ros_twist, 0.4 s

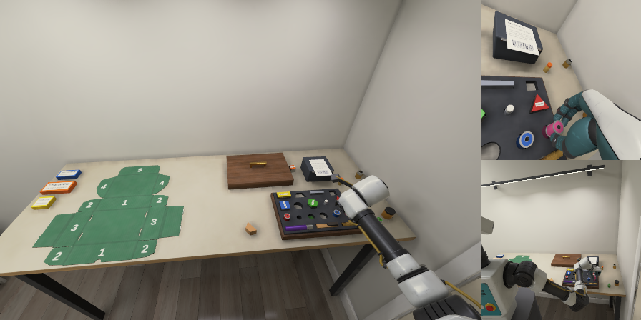R 426 -561 80, 0 1 -100, 59 -81 -1, 16, tips 15 32 124, 24 64 125, 6 63 126, -10 42 56, -22 42 51. Base. Camera 74 -28 706, 75 -19 -63, -25 -97 0

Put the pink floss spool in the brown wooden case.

twist: {linear: {x: 0.000, y: -0.002, z: -0.013}, angular: {x: 0.00, y: 0.00, z: 0.00}}
gripper: {position: 0.002}
thumb: {thumb_x: 0.000, thumb_y: 0.000, thumb_z: 0.000}
index: {index_x: 0.000, index_y: 0.000, index_z: 0.000}
middle: {middle_x: 0.000, middle_y: 0.000, middle_z: 0.000}
ring: {ring_x: 0.000, ring_y: 0.000, ring_z: 0.000}
little: {little_x: 0.000, little_y: 0.000, little_z: 0.000}
cmd_vel: {linear: {x: 0.000, y: 0.000}, angular: {z: 0.000}}
